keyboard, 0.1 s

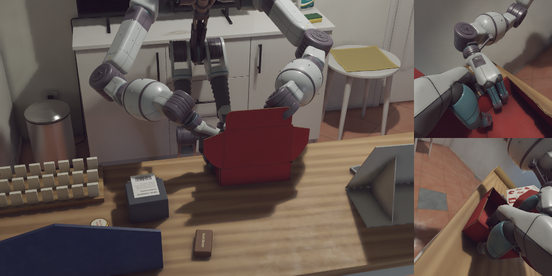R 25 1093 1543, 4 98 -21, 99 -1 14, 9, tips 22 44 152, 29 74 153, 6 74 153. L 72 1034 1507, -21 97 -8, 97 22 8, 52, tips 21 -22 153, 29 -95 154, 6 -94 155. Base. Camera 1902, 0 54 84, 100 0 0

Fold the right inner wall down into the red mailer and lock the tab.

R> r1 z11 thumb 0 -4 0 index 0 4 0 middle 0 4 1 L> x4
